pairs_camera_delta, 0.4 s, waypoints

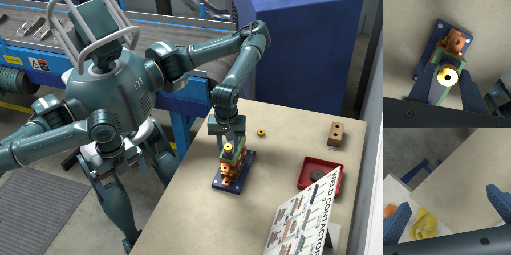R -180 145 1036, 11 71 69, 80 -48 37, 110. L 116 62 1229, 11 72 69, -98 -4 19, 37. Base. Camera 1076, -11 -71 -69

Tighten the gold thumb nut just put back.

R: position x=+0 y=+0 z=+0 | L: position x=-1 y=+0 z=+0 rotation rx=-5.9 ry=-38.7 rz=-37.4 | base forward=+0 left=+0 turn_left=+0.0
